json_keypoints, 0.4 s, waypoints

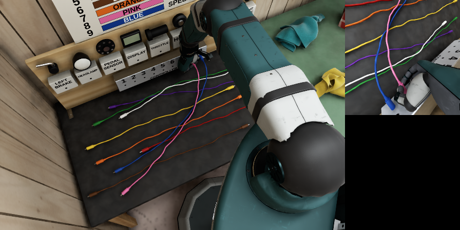R 412 -492 60, -20 -65 -73, 49 58 -65, 1, tips 19 34 106, 19 55 108, 6 46 62. Base. Camera 188 181 990, 21 -39 -90, -92 -39 -4
{"arm": {"points": [435.9, -414.3, 147.9, 406.4, -498.3, 66.6, 417.0, -485.9, 52.8], "thumb": [18.9, 33.8, 106.4], "index": [19.2, 54.5, 108.3], "middle": [6.2, 45.7, 62.5]}, "base": [0.0, 0.0, 0.000]}

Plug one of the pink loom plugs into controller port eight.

{"arm": {"points": [442.6, -422.0, 151.8, 414.1, -505.7, 70.0, 424.1, -494.1, 57.1], "thumb": [19.8, 49.6, 96.5], "index": [22.9, 35.5, 93.2], "middle": [6.2, 45.7, 62.6]}, "base": [0.2, 0.0, 0.000]}
